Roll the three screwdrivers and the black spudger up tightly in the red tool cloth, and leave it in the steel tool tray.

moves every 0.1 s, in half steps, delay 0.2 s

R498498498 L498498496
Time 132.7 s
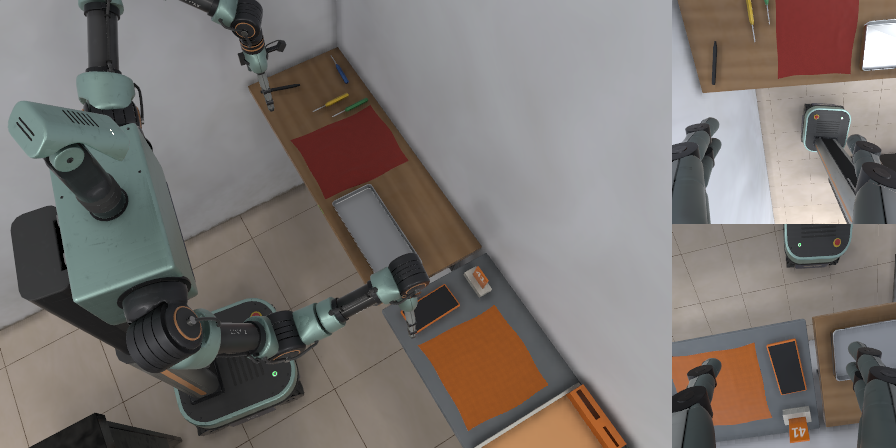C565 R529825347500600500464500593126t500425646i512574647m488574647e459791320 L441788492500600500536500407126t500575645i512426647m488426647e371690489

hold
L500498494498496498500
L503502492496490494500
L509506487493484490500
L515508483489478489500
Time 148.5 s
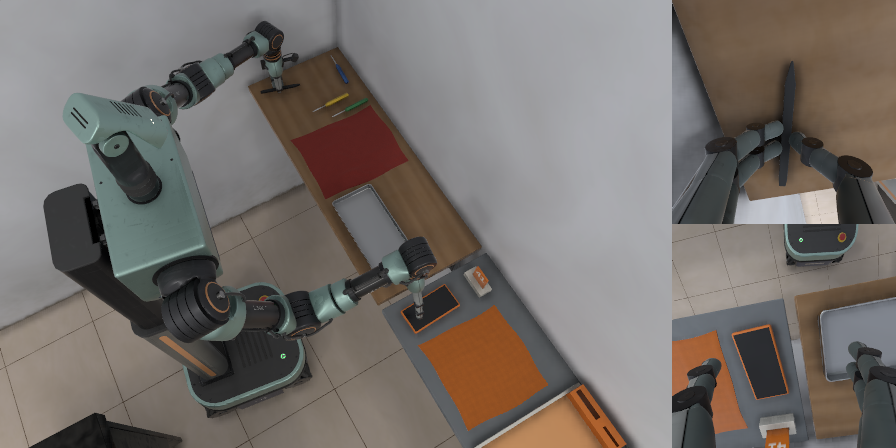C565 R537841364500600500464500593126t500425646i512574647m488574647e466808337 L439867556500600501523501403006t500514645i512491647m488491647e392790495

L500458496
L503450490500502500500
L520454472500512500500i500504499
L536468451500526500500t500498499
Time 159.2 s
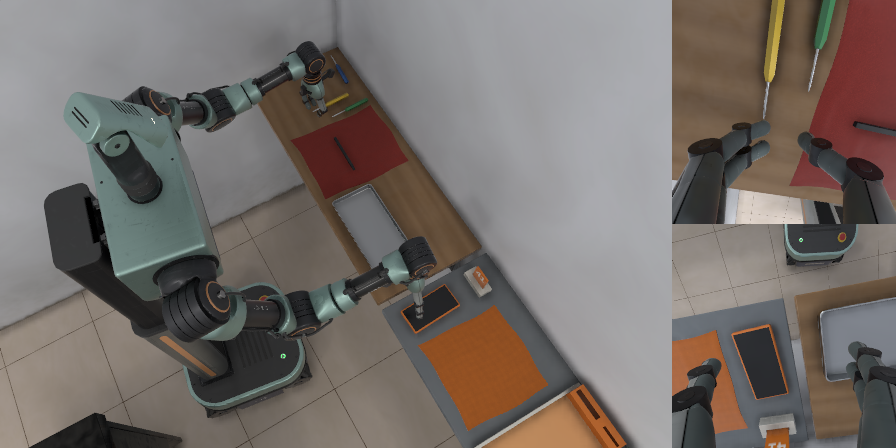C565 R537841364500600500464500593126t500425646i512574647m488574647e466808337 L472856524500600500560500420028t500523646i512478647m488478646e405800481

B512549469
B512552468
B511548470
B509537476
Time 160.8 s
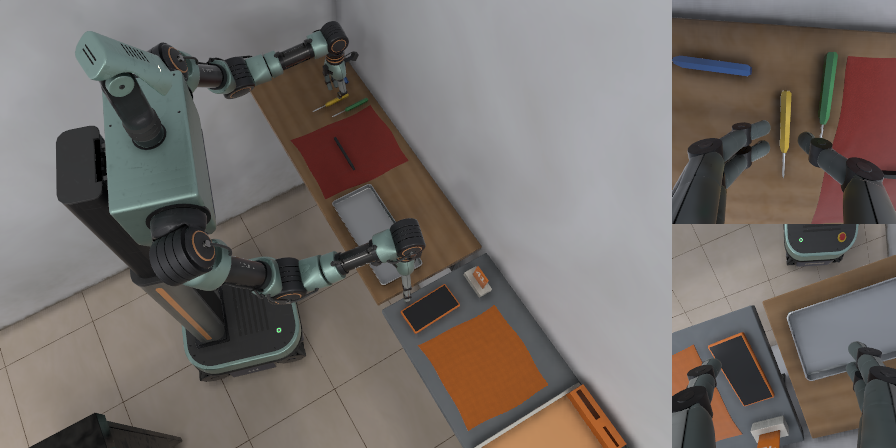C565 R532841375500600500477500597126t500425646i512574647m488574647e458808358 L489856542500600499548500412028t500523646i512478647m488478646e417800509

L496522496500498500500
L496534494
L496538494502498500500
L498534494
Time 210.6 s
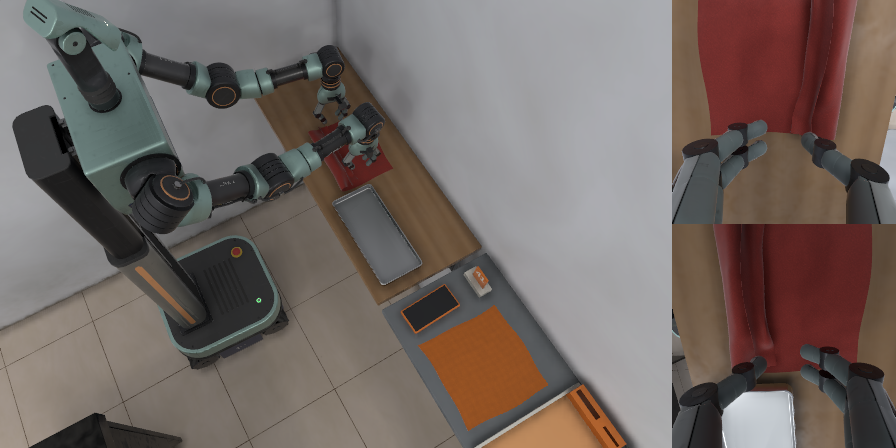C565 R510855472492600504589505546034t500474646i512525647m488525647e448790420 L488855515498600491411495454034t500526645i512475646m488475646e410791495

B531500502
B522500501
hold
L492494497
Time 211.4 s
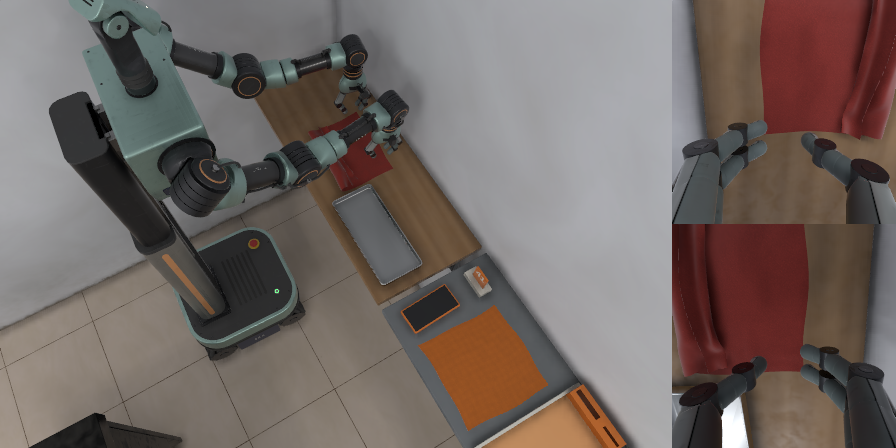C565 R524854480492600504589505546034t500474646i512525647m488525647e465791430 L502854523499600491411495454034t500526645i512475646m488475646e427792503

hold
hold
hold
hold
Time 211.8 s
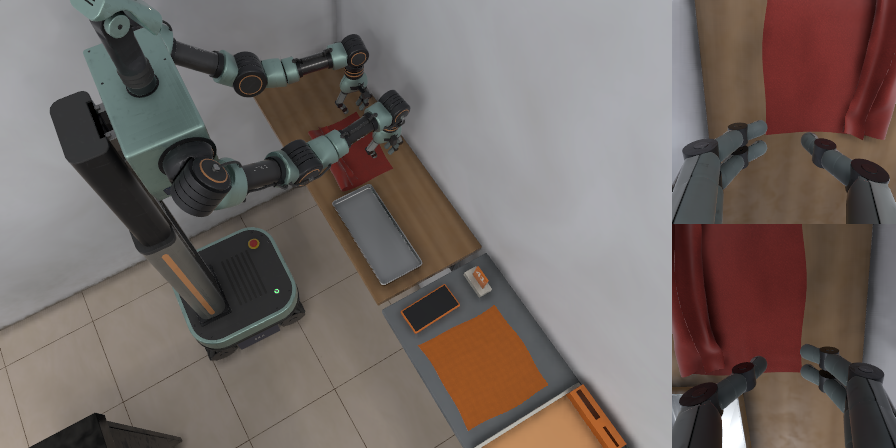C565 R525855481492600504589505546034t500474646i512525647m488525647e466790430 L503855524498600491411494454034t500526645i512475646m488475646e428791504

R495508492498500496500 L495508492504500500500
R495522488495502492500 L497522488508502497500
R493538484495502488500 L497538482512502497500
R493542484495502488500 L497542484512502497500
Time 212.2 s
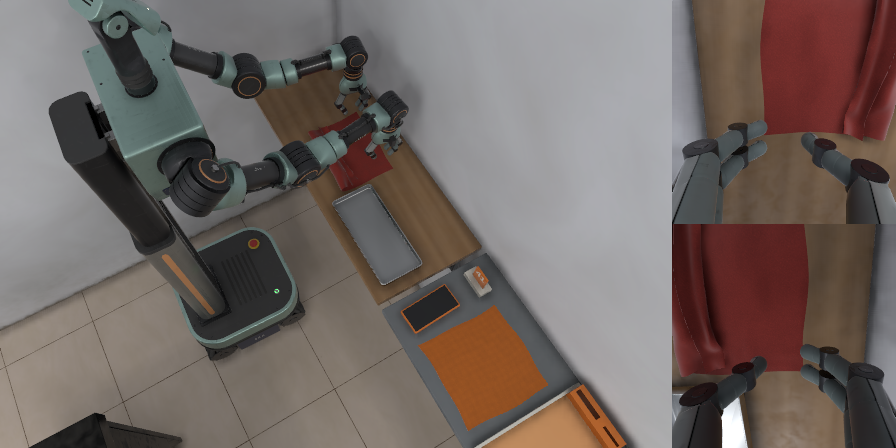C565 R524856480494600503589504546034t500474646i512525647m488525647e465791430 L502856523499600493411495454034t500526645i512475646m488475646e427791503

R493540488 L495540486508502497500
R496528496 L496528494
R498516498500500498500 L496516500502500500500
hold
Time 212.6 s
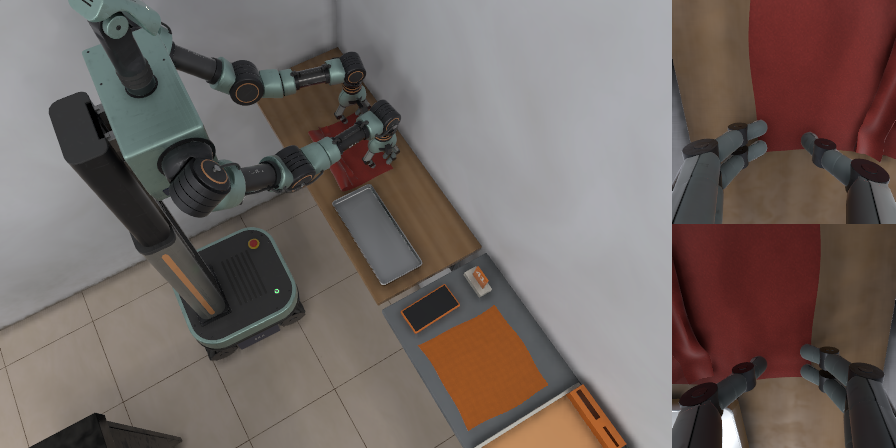C565 R524865477500600500589500545034t500474646i512525647m488525647e461794429 L502865520500600500411500455034t500526645i512475646m488475646e426794499

hold
hold
hold
hold
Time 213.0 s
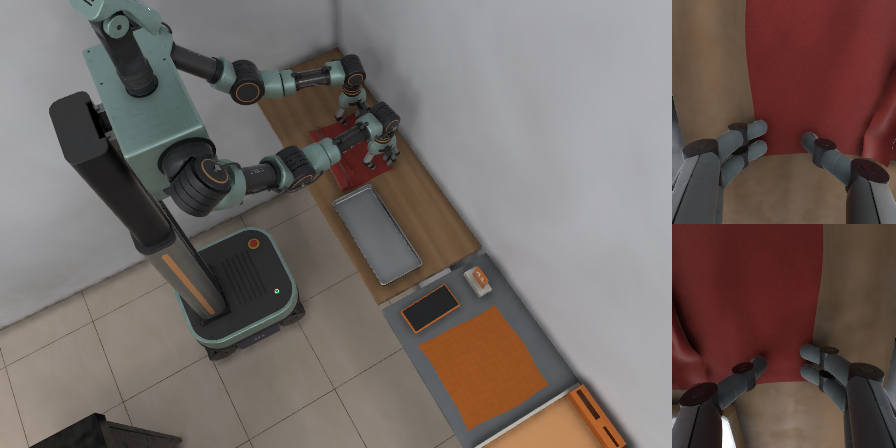C565 R524866477500600500589500545034t500474646i512525647m488525647e461794429 L502866521500600500411500455034t500526645i512475646m488475646e426794499

L500498498
hold
hold
hold
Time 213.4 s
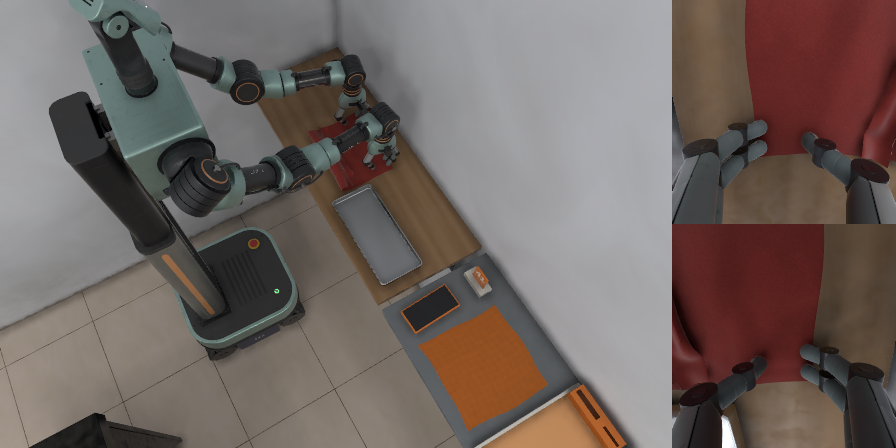C565 R524866477500600500589500545034t500474646i512525647m488525647e461794429 L502866520500600500411500455034t500526645i512475646m488475646e426793499

hold
R496500498 L498500498
R498502498t500504500i500495500m500496500 L498502498t500497500i500504500m500504500
R498502498t500505500m500495500 Lt500496500
Rt500505500i500495500m500495500 L496502500t500496500i500504500m500504500
R496502498t500505500i500495500m500495500 Lt500496500i500504500m500504500
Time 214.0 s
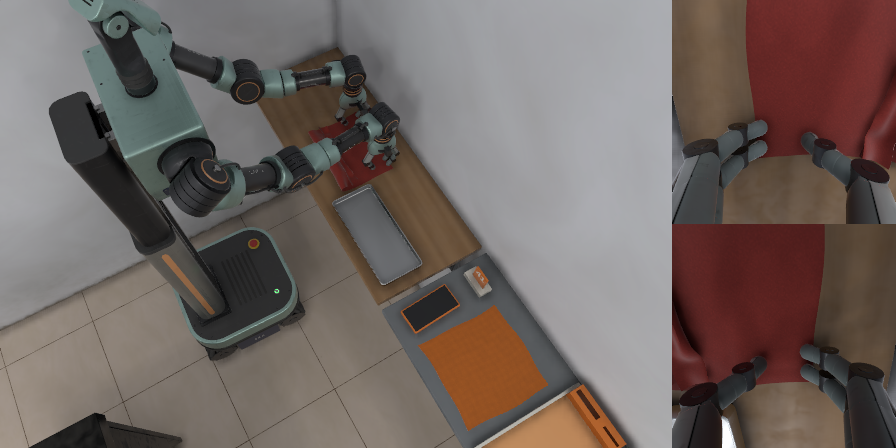C565 R524866477500600500589500545033t500474646i512524647m488524647e461794429 L503866520500600500411500455033t500526645i512475646m488476646e426793499

Rt500505500i500495500m500495500 L496504500t500496500i500504500m500504500
R498504498t500505500i500495500m500495500 Lt500496500i500504500m500504500
Rt500505500i500495500m500495500 Lt500496500i500504500m500504500
R498506498t500505500i500495500m500495500 Lt500496500i500504500m500504500
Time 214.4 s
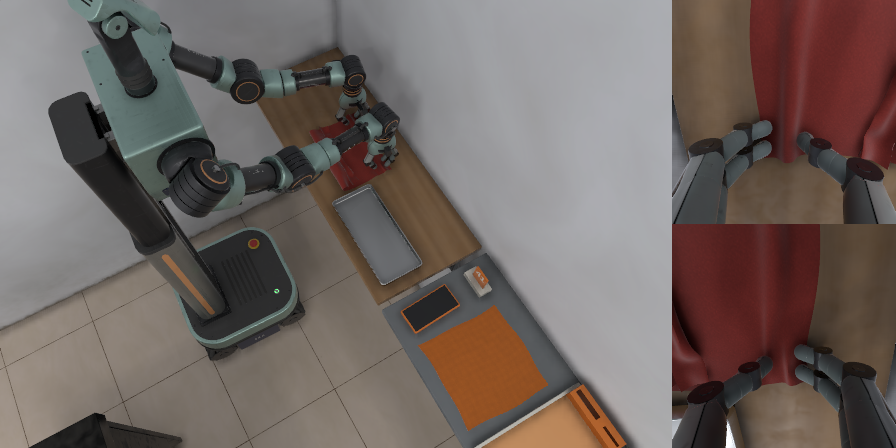C565 R524866477501600500589499545020t500481646i512518647m488518646e461794429 L503867520501600500411501455024t500521645i512480646m488480646e427793500

Rt500505500i500495500m500496500 L498506498t500496501i500504501m500504501
Rt500505500i500495500m500496500 Lt500496501i500504501m500504501
R500504500t500505500i500495500m500496500 Lt500496500i500504500m500504500
Rt500506500i500495500m500496500 L496506500t500495500i500505500m500505500
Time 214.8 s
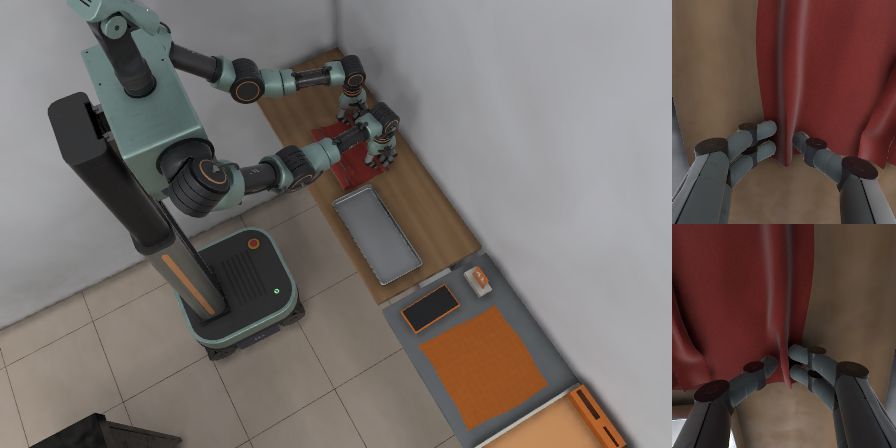C565 R524866477500600500589500545010t500485646i512512646m488513646e462794429 L503867520501600500411501455015t500517645i512485646m488485646e427792500

Rt500506500i500495500m500496500 Lt500495500i500505500m500505500
Rt500506499i500495500m500496500 Lt500495500i500505500m500505500
Rt500506499i500495500m500496500 L496506498t500495500i500505500m500505500
R500502498t500506500i500495500m500495500 Lt500495500i500505500m500505500
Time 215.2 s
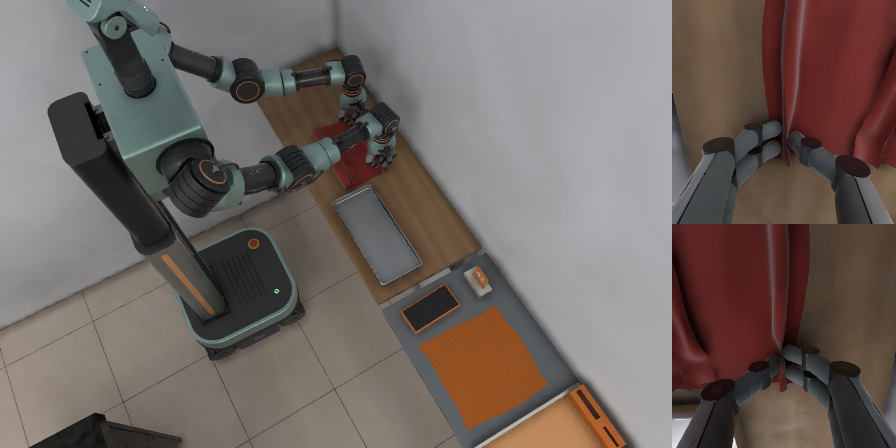C565 R524866477500600500589500545000t500490646i512507646m488508646e462794429 L503866520501600500411501455005t500512645i512490647m488490646e427792500

Rt500501500i500495500m500495500 Lt500496500i500505500m500504500
R498504498i500499499m500495500 Li500505500m500505500
R498506498t500507497i500494497m500496498 Lt500500499i500506500m500505500
Rt500512495i500492496m500494497 Lt500495498i500504498m500504498
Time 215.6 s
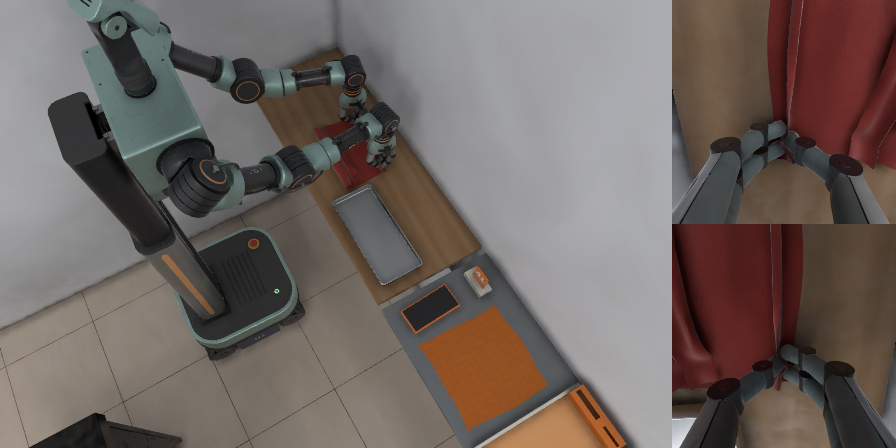C565 R524866477500600500589500545000t500492647i512505648m488505647e462794429 L503866520501600500411501455000t500508646i512494647m488494647e427792500

Rt500515493i500489495m500492495 L494506498t500489495i500507496m500507496
Lt500486494i500509495m500508495
Rm500492496 Lm500509496
Rt500514494 Li500509496
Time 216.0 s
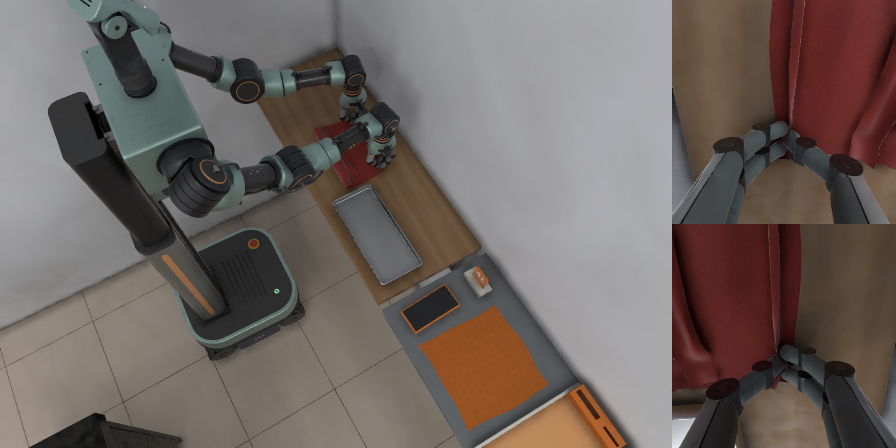C565 R524866478500600500589500545000t500492646i512504647m488503647e462794429 L503866520501600500411501455000t500508646i512496647m488496647e427793500

hold
hold
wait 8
R498496498502500504500 L494498500494500500500
R498486496505500510500 L494488500488500503500
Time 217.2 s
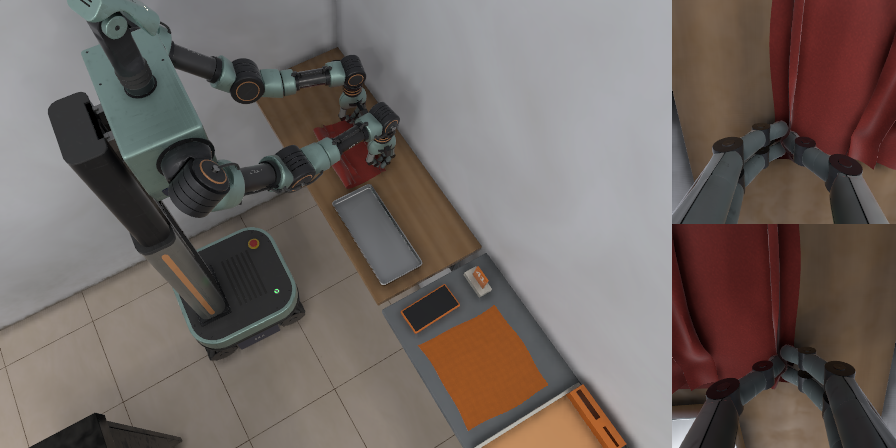C565 R524866478500600500589500545000t500492646i512505647m488504647e462794429 L503866520501600500411501455000t500507646i512496647m488496647e427793500

R500470494509500515500 L492470503480500503500
R500456494514500521500 L490454501476498502500
R493448492514502521500 L486448499476498502500
R489448489509502517500 L486450495480500501500
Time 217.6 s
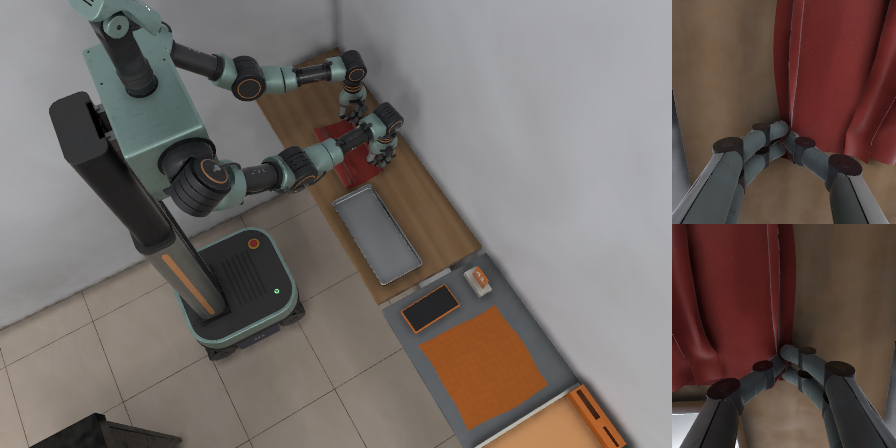C565 R523864477494600504589504545000t500493646i512505647m488504647e463794428 L502864520499600492411495455000t500507646i512496647m488496647e427792502

R489460491507500512500 L488460497486500501500
R492474495504500506500 L490474499492500501500
R496488496502500504500 L494486498
R498496496 L496494500498500502500
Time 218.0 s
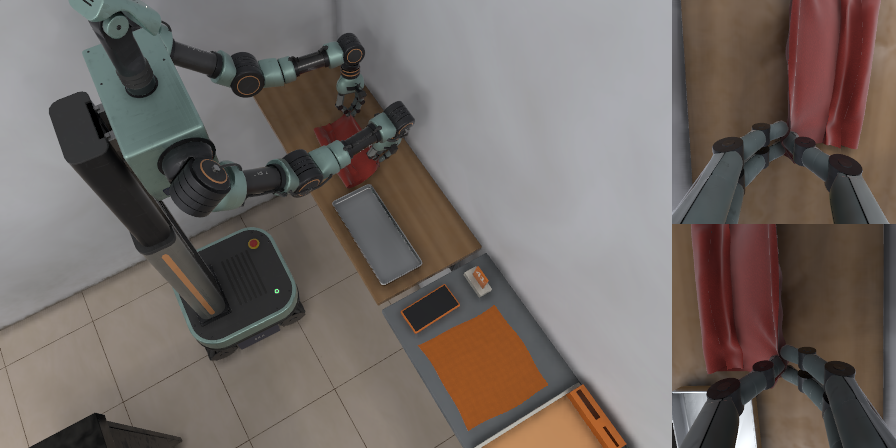C565 R522854476481598512589511545000t500493646i512505647m488504647e466793425 L500854519498598478411489456000t500507646i512496647m488495647e426793506

L496498500
hold
hold
hold
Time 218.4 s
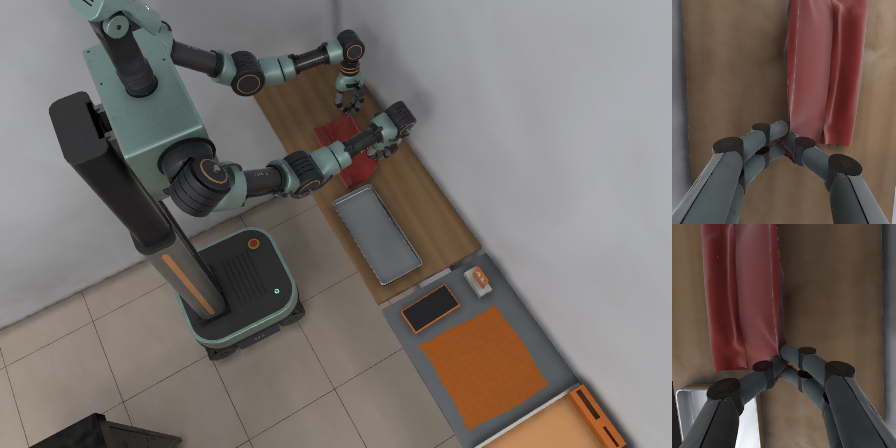C565 R522853476480597513588513545000t500493646i512505647m488504647e466794424 L500853519497597476411487456000t500507646i512496647m488495647e426792506

hold
hold
L498498500
hold
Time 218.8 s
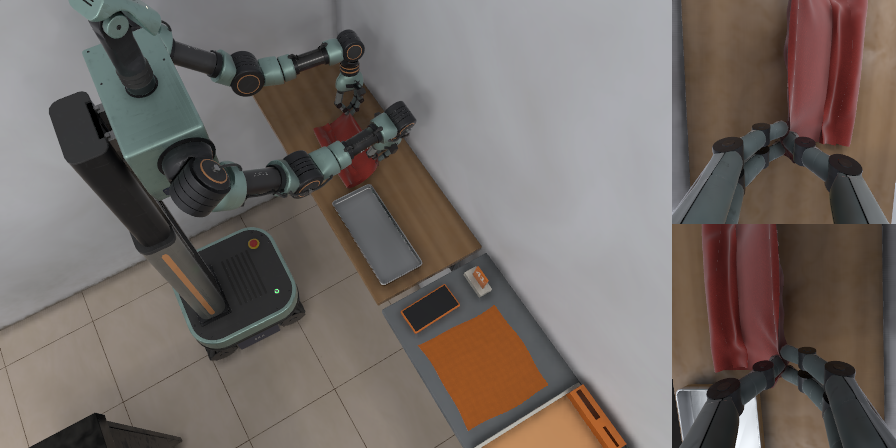C565 R521853476480597513588513545000t500493646i512505647m488504647e466794424 L499853519497597476411487456000t500507646i512496647m488495647e426793506

hold
hold
hold
hold
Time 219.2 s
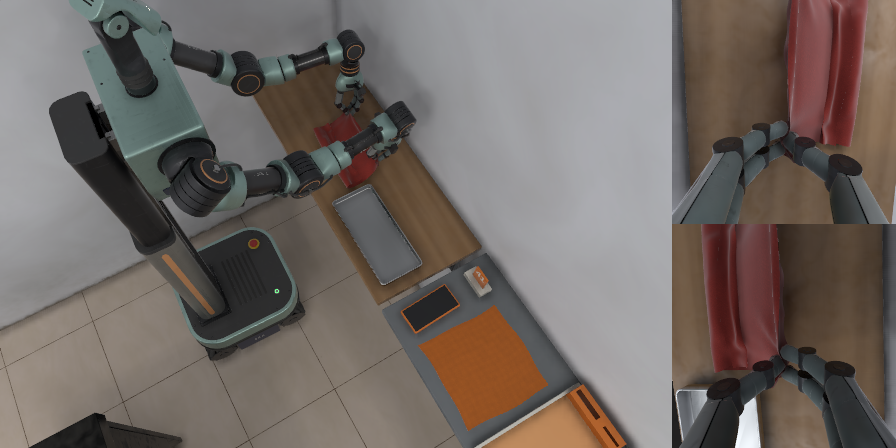C565 R521853476480597513588513545000t500493646i512505647m488504647e466794424 L500853519497597476411487456000t500507646i512496647m488495647e426793506

hold
hold
hold
hold
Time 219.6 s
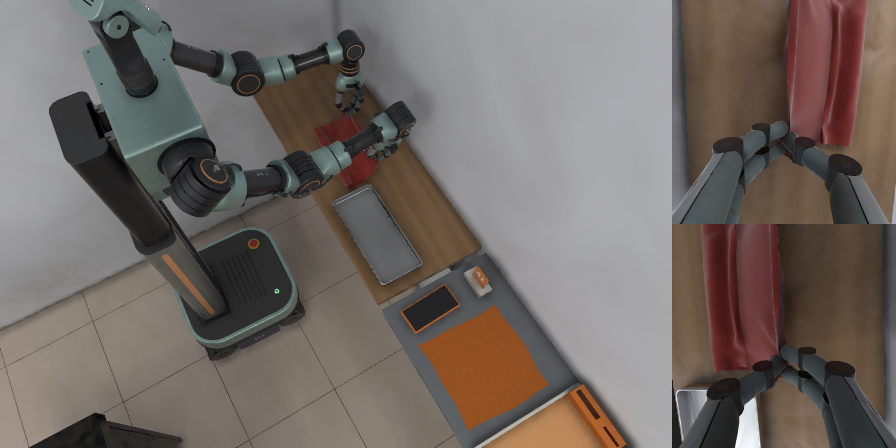C565 R521853476480597513588513545000t500493646i512505647m488504647e466794424 L500853519497597476411487456000t500507646i512496647m488496647e426793506

hold
hold
hold
hold
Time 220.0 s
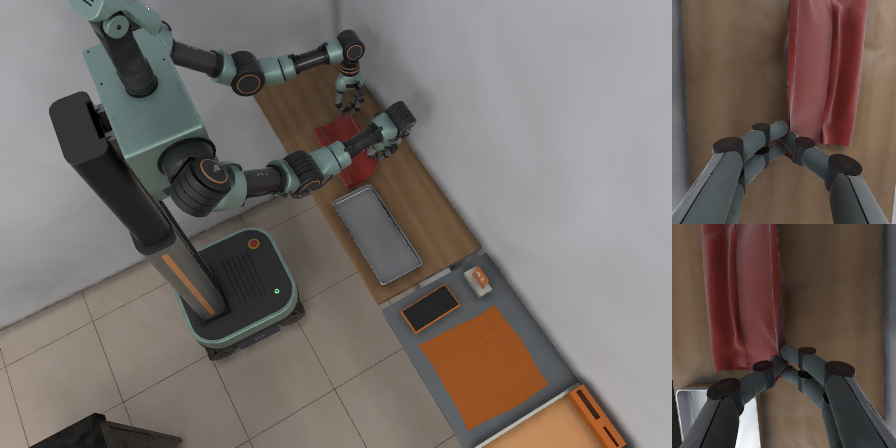C565 R521853476480597513588513545000t500493646i512505647m488504647e466794424 L500853519497597476411487456000t500507646i512496647m488496647e426793506

hold
hold
hold
hold
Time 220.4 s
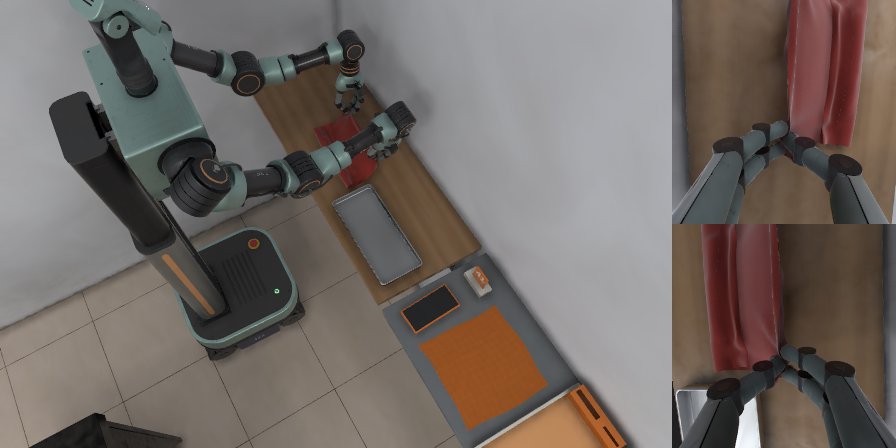C565 R521853476480597513588513545000t500493646i512505647m488504647e466794424 L500853519497597476411487456000t500507646i512496647m488496647e426793506

hold
hold
hold
hold
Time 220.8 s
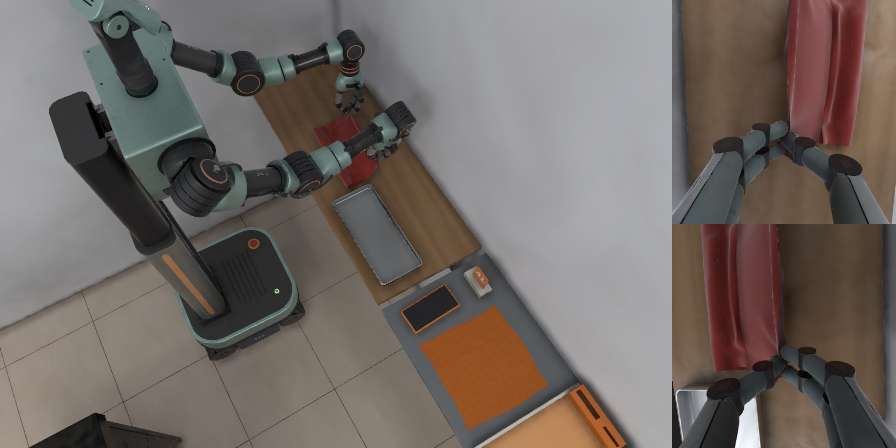C565 R521853476480597513588513545000t500493646i512505647m488504647e466794424 L500853519497597476411487456000t500507646i512496647m488496647e426793506

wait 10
B497500500
B486500500
B471500500
R490492495 B457500500
B448499500
B443499501
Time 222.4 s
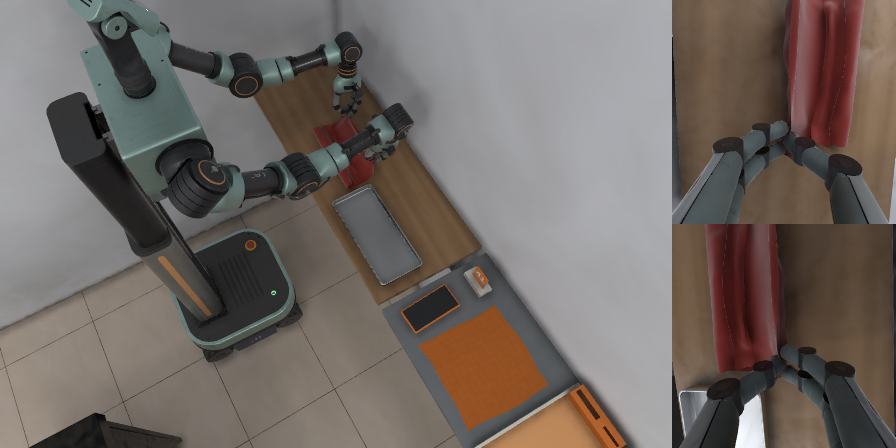C565 R518854474479597512588513545000t500493646i512505647m488504647e461794422 L496854518497597475411486456000t500507646i512496647m488496647e420793503

B446499501
B455500500
B469500500
B484500500
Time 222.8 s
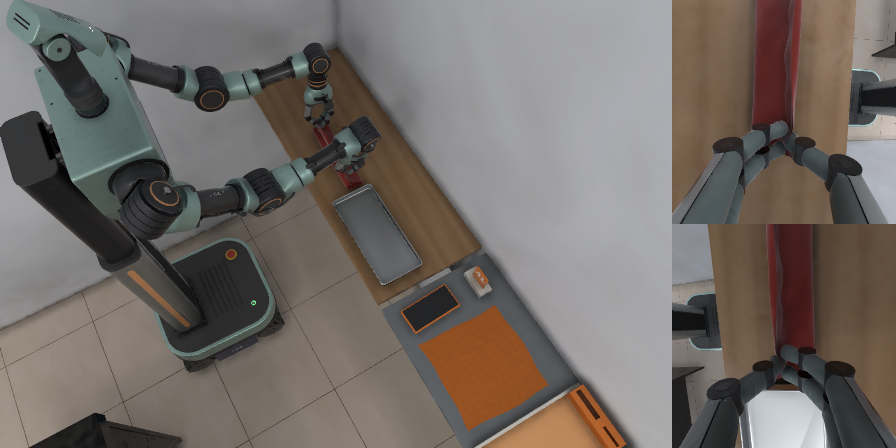C565 R495852463480597513588512545000t500493646i512505647m488504647e441794411 L473852506498597476411487456000t500507646i512496647m488496647e400793493

hold
hold
hold
hold
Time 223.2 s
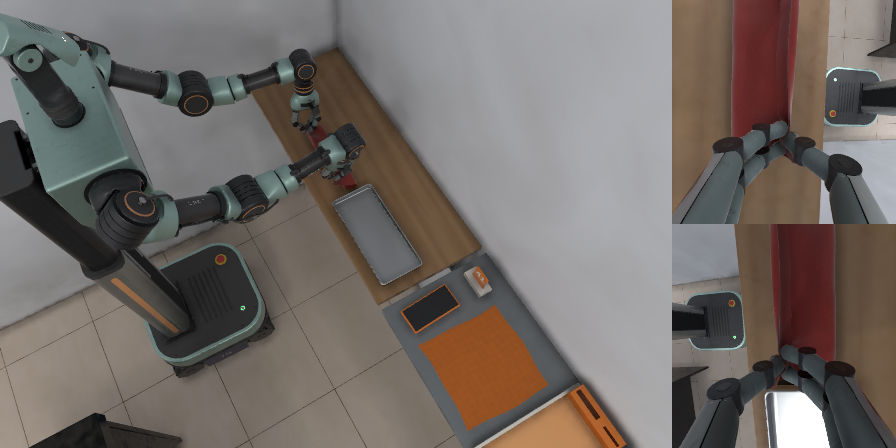C565 R488852459480597513588512545000t500493646i512505647m488504647e434793407 L466853502498597476411487456000t500507646i512496647m488496647e393792489

hold
hold
hold
hold
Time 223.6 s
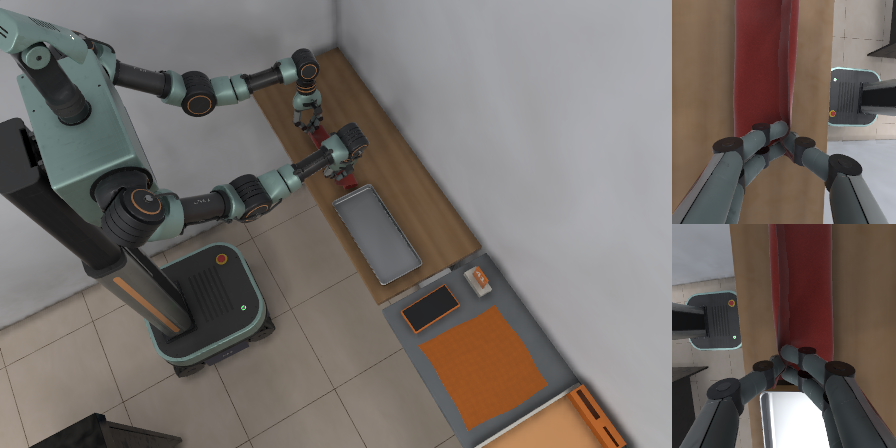C565 R489853459480597513588513545000t500493646i512505647m488504647e434794408 L467853502497597476411487456000t500507646i512496647m488495647e393793489

hold
hold
L496496498
hold
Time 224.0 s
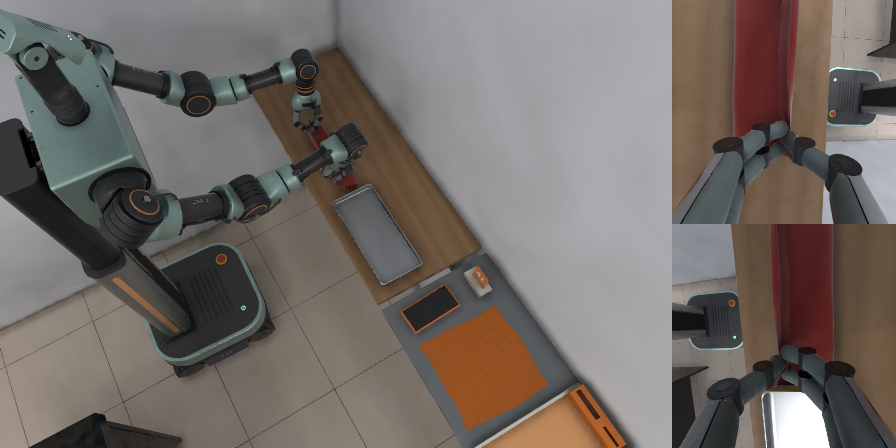C565 R489853459480597512588513545000t500493646i512505647m488504647e434793407 L467853502497597476411487456000t500507646i512496647m488495647e393792489

hold
hold
hold
hold
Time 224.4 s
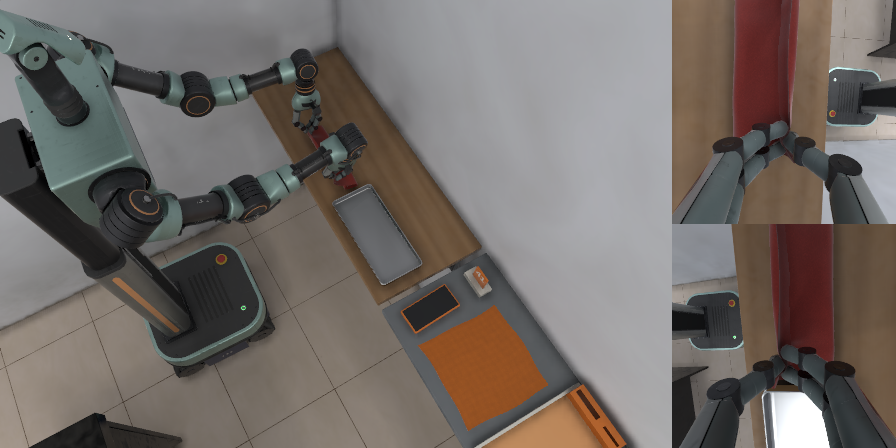C565 R488853459480597512588513545000t500493646i512505647m488504647e434794407 L466853502498597476411487456000t500507646i512496647m488495647e393793489

hold
hold
R496510500500500496500 L498510500504500498500
R496524500500500494500 L498524500506500498500
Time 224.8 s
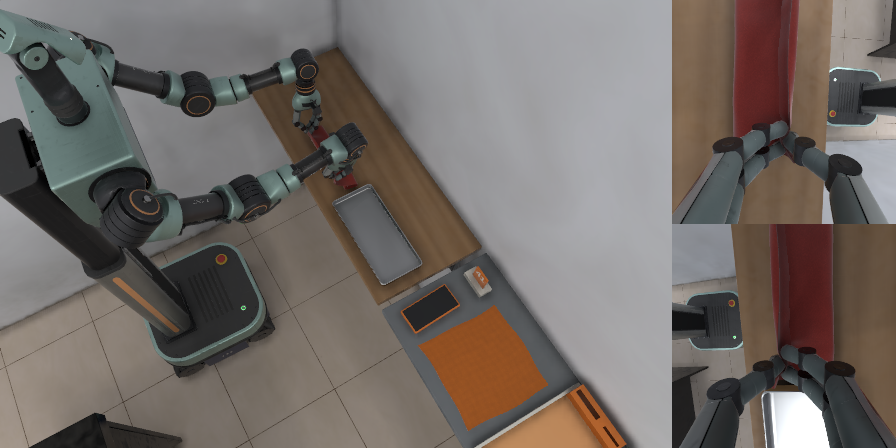C565 R489853459480597512588513545000t500493646i512505647m488504647e434793407 L467853502497597476411487456000t500507646i512496647m488495647e393792489

R492538499500500494500 L492538497506500496500
R488544495502500494500 L486544495504500494500
R483540493 L483540493
R485528493502500498500 L485526493502500498500
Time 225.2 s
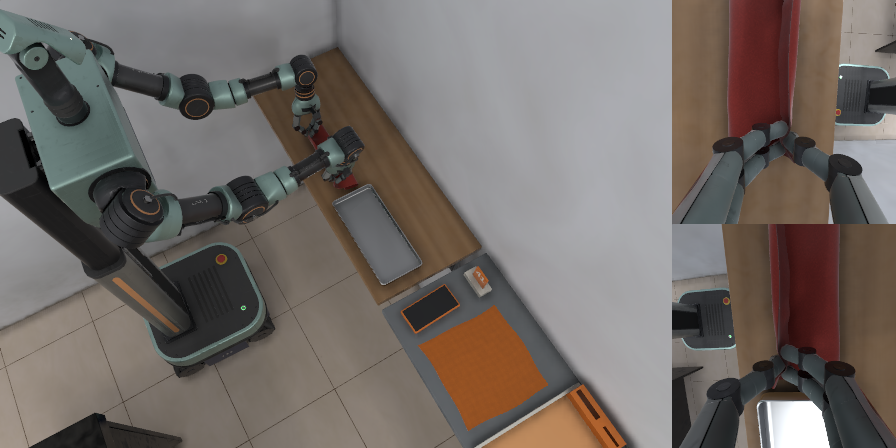C565 R488859459483598512589510545000t500493646i512505647m488504647e432795407 L466859502500598479411490455000t500507646i512496647m488495647e392794488

R492514495 L490512495
R496504496
L500498500
hold
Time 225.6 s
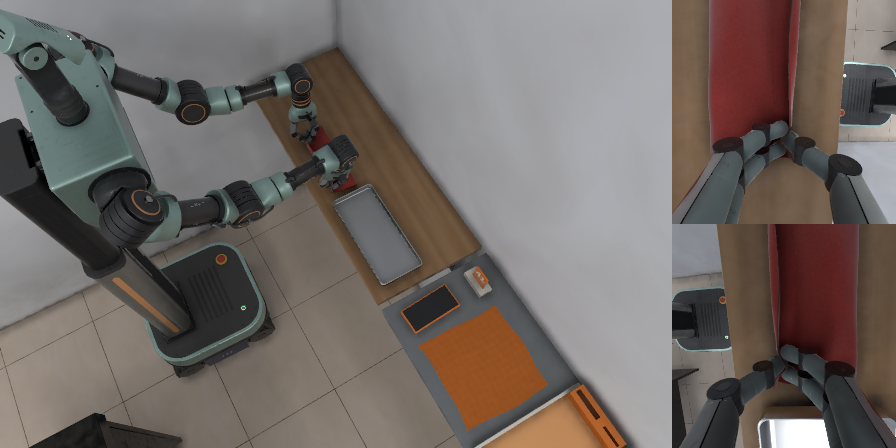C565 R486865458484598513589508545000t500493646i512505647m488504647e429798406 L464865501501598480411492455000t500507646i512496647m488495647e388798486

hold
hold
hold
hold
hold
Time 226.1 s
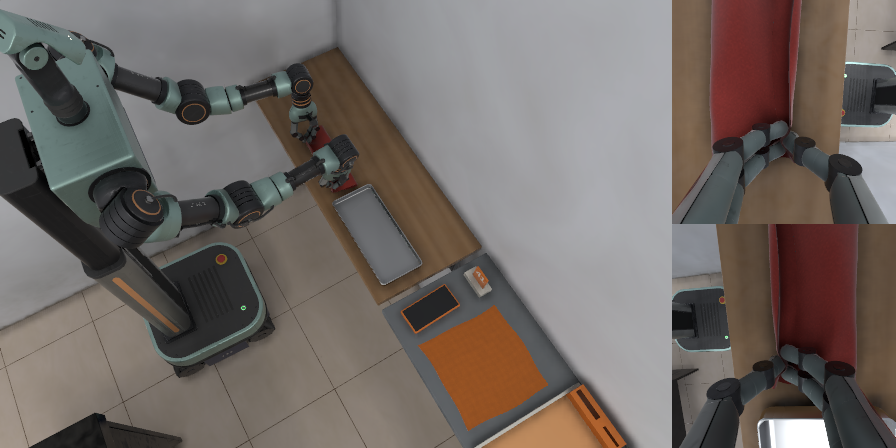C565 R486865458484598513589508545000t500493646i512505647m488504647e429798406 L464865501501598480411492455000t500507646i512496647m488495647e389797486

hold
hold
hold
hold
hold
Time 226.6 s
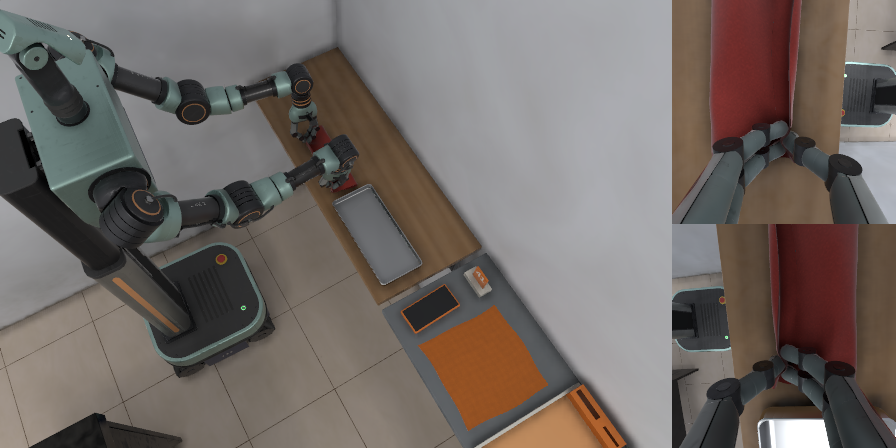C565 R486865458484598513589508545000t500493646i512505647m488504647e429798406 L464865501501598480411492455000t500507646i512496647m488495647e389797486

hold
hold
hold
hold
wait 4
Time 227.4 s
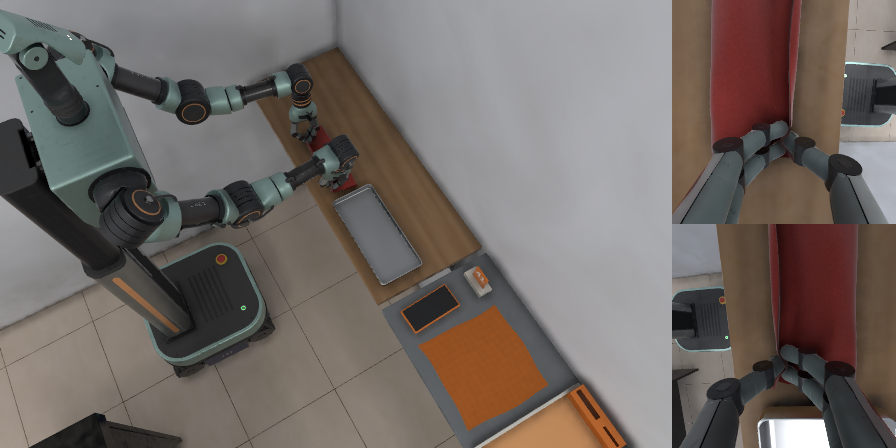C565 R486865458484598513589508545000t500493646i512505647m488504647e429798406 L464865501501598480411492455000t500507646i512496647m488495647e389797486

hold
hold
hold
hold
hold
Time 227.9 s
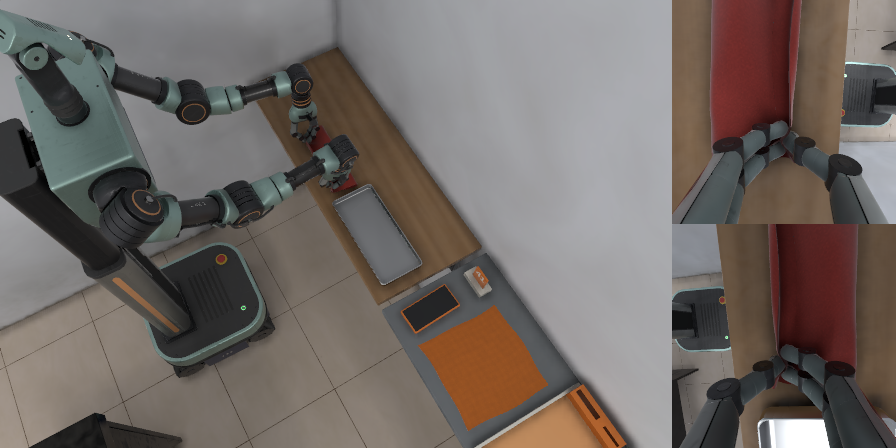C565 R486865458484598513589508545000t500493646i512505647m488504647e429798406 L464865501501598480411492455000t500507646i512496647m488495647e389797486

hold
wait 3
R498494498 L496494500
R498492498t500510495i500492496m500495497 Lt500492496i500506497m500506497
R498492498t500499498i500503499m500505499 L498492498t500502499i500496499m500496499
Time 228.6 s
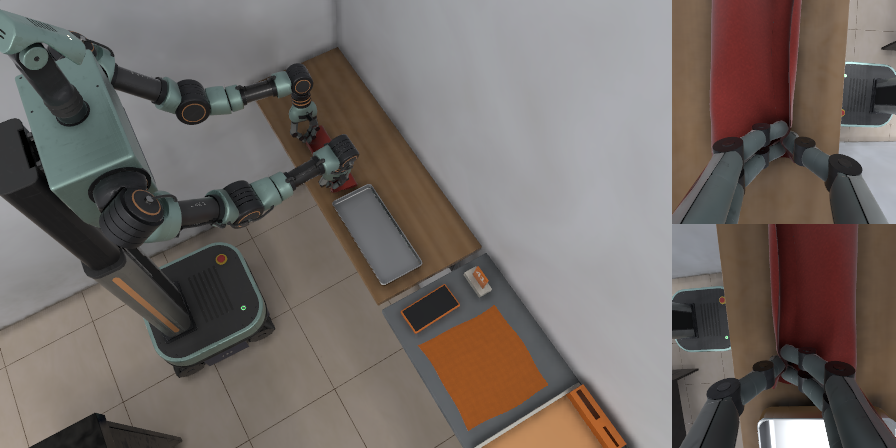C565 R486865458484598513589508545000t500493646i512505647m488504647e429798406 L464865501501598480411492455000t500507646i512496647m488495647e389797486

R498492498t500499499i500502499m500503500 L498490498t500502500m500497500
R498486498502500502500t500489500i500511500m500512501 L496484498496500498500t500512500i500487500m500487500
R496478498502502504500t500481501i500519500m500519501 L496478500494500500500t500519500i500481500m500481500
R502466500502502506500t500484500i500516500m500516500 L500468502494500500500t500515500i500485501m500484500
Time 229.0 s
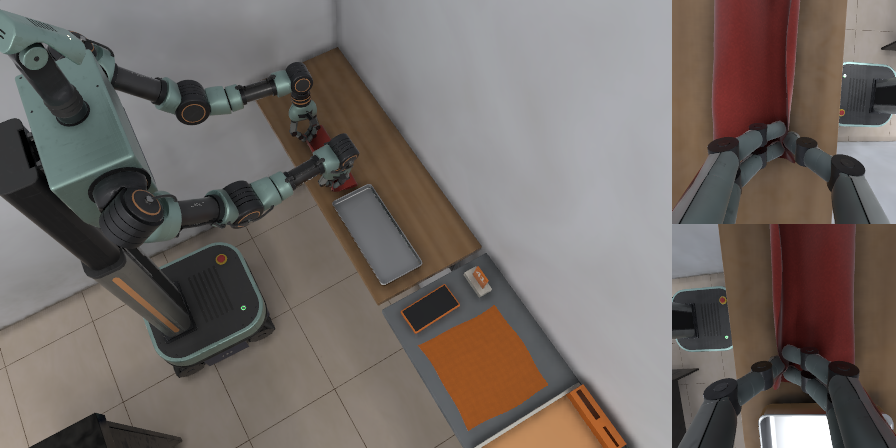C565 R486863458484598513589508545000t500492645i512507646m488507646e429798406 L464863501501598480411492455000t500509645i512493646m488493646e388798486

R508460503t500491500 L508460505496500502500m500491500
R523464512492500495500 L523464510508500503500
R531472518483498485500 L533472514520502504500
R529478518483498483500 L531480512522502504500
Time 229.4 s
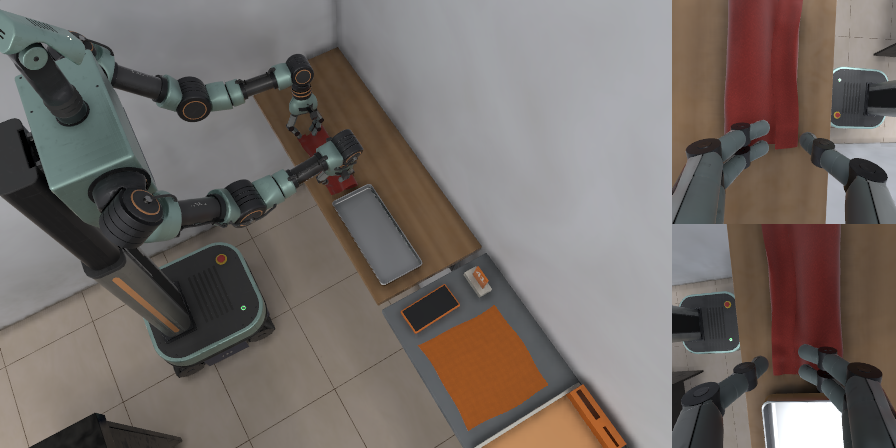C565 R487857459482597514589510544031t500475646i512523646m488523647e431797406 L465857502500597477411490455031t500525645i512477647m488476646e389796488

R517486511489498489500 L521486508516502503500
R506492504494498494500 L508492503
L500494498504500500500
L496496498
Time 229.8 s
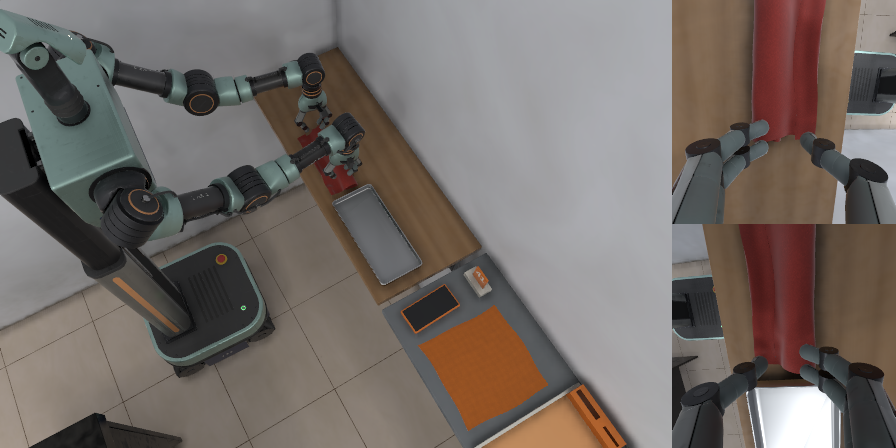C565 R493853462491600504589506545032t500475646i512524646m488524646e434790412 L472853505497599490411493455032t500525645i512476647m488476646e396789487

hold
hold
R498498500
L496500500
L496500500
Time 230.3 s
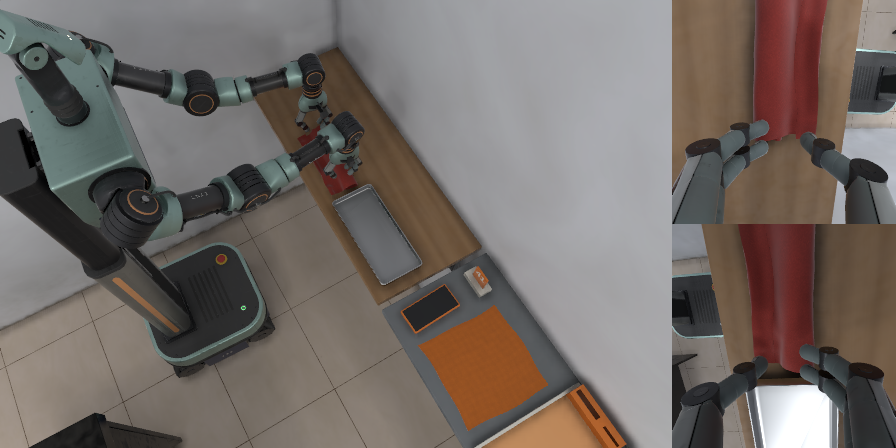C565 R493853462492600503589506545032t500475646i512524646m488524646e434789412 L472853505498600491411494455032t500525645i512476647m488476646e397788487

hold
hold
R500504496500500498500 L502510500504500498500
R504514496500500494500 L508524503508500497500
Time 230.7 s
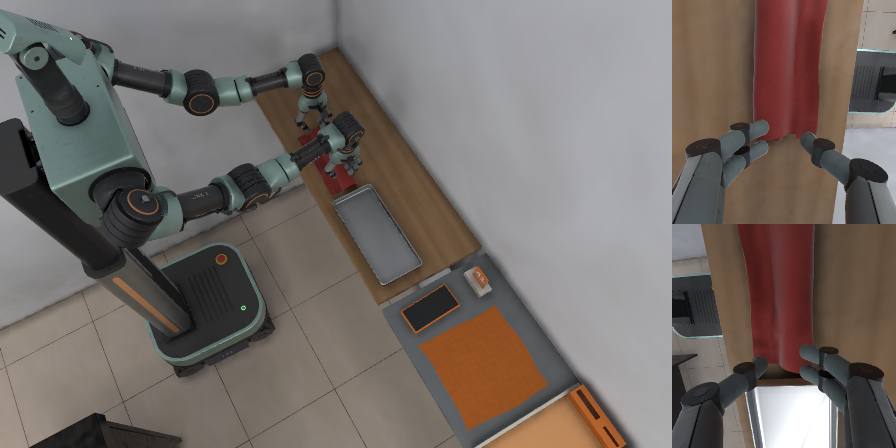C565 R493853462491600503589506545032t500475646i512524646m488524646e434789413 L472854505498600491411494455032t500525645i512476647m488476646e397789487

R510528493497500490500 L512538503512500497500
R514538493495500488500 L514546503514500495500
R512540493497500490500 L506542502
R506534496500500494500 L500530502
